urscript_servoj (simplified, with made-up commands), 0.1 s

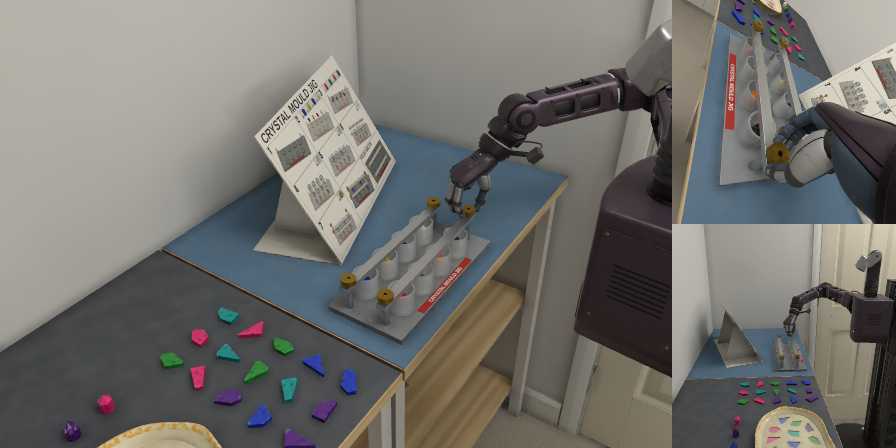R joints 103 69 -109 120 98 -45 -13, 431 -171 83, 0 0 -100, 51 86 0, 21, tips 13 22 105, 20 55 105, 6 55 105, -8 36 47, -18 35 43. Torso joints 615. Base. Camera -94 720 759, 58 -58 -57, -73 -68 -6
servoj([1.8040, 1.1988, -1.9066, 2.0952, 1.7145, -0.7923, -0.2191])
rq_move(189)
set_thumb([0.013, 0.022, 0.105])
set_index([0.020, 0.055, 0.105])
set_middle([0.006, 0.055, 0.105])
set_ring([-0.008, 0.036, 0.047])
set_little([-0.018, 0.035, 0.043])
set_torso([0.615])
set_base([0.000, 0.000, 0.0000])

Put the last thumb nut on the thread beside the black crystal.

servoj([1.7994, 1.2017, -1.9081, 2.0962, 1.7105, -0.7880, -0.2213])
rq_move(236)
set_thumb([0.013, 0.035, 0.102])
set_index([0.019, 0.050, 0.103])
set_middle([0.005, 0.048, 0.103])
set_ring([-0.008, 0.036, 0.046])
set_base([0.000, 0.000, -0.0002])
